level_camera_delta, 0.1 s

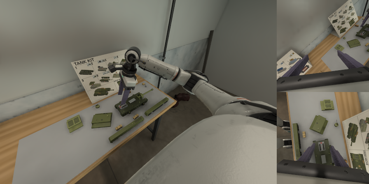R -100 392 389, -30 95 -3, -35 -9 93, 67. L -471 161 66, -23 66 71, 96 25 7, 128. Base. Camera 512, 0 67 75, 100 0 0

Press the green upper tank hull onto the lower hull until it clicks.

R462504469494511512500 B500500500
